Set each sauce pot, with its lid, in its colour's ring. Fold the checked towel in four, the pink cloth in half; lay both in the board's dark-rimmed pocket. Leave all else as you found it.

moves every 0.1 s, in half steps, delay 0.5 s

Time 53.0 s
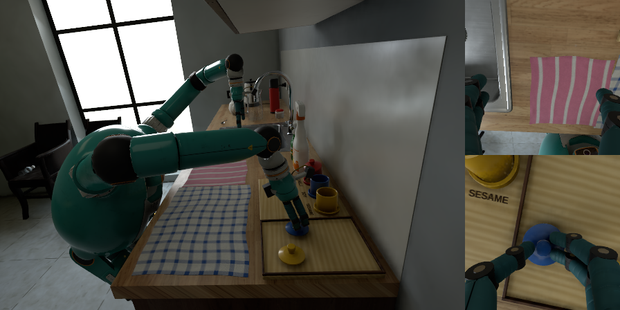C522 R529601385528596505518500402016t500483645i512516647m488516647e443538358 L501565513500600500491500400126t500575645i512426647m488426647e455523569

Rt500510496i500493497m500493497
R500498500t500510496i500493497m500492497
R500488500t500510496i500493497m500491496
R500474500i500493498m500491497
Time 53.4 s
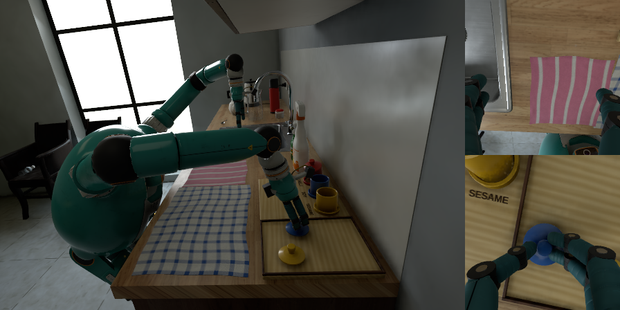C522 R529601385528596505518500402013t500485645i512514646m488515646e443538358 L501565513500600500491500400126t500575645i512426647m488426647e455523569

R502456502t500506498i500495499m500493498
R508442508
R517438523498500500500
R529446537t500507497
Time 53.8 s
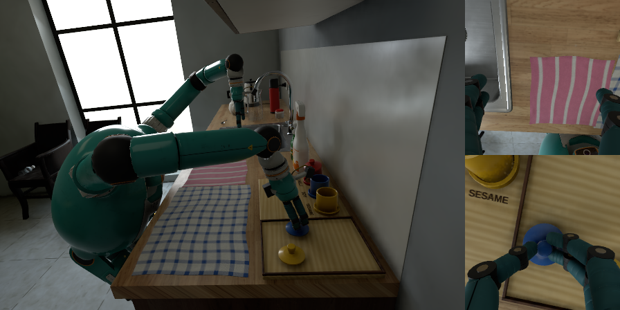C522 R529601385528596505518500402010t500486644i512512646m488514646e443538358 L501565513500600500491500400126t500575645i512426647m488426647e455523569

R542464552
R552480560
R558494566e553502576
R558500568e553506582
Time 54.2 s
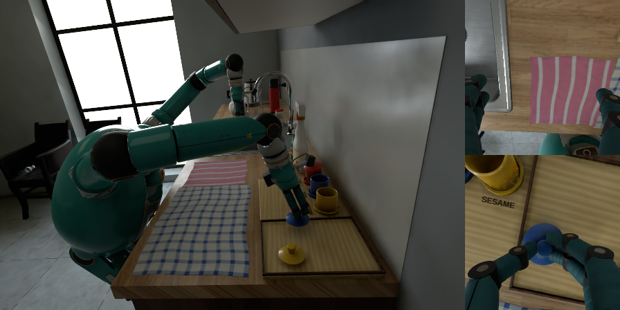C522 R530592386529596505518500402010t500486645i512512646m488514646e443535359 L501565513500600500491500400126t500575645i512426647m488426647e455523569

R556500568e549514586
R552500562
R538502545
R525500529
